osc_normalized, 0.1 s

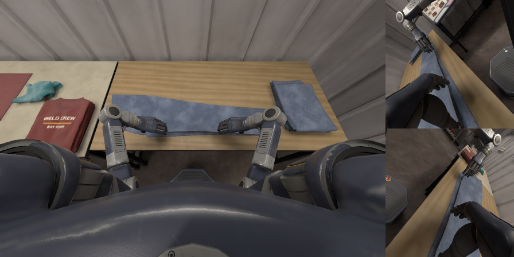R 358 -205 887, 15 1 -99, 2 100 1, 96, tips 15 -12 123, 21 106 124, 4 106 126, -13 107 122, -28 104 102. L 359 209 888, 15 -3 -99, 6 100 -2, 96, tips 15 13 123, 21 -106 124, 4 -107 126, -13 -107 121, -27 -103 103. Base. Head 0 66. Camera 91 0 1537, 41 0 -91, 0 -100 0

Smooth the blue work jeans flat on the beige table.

[0.045, -0.048, 0.086, -0.001, 0.000, 0.006, -1.00, 0.000, 0.000, 0.000, 0.000, 0.000, 0.000, 0.000, 0.000, 0.000, 0.000, 0.000, 0.000, 0.000, 0.000, 0.000, 0.043, 0.048, 0.083, 0.000, 0.000, 0.000, -1.00, 0.000, 0.000, 0.000, 0.000, 0.000, 0.000, 0.000, 0.000, 0.000, 0.000, 0.000, 0.000, 0.000, 0.000, 0.000, 0.000, 0.000, 0.000, 0.000, 0.000]
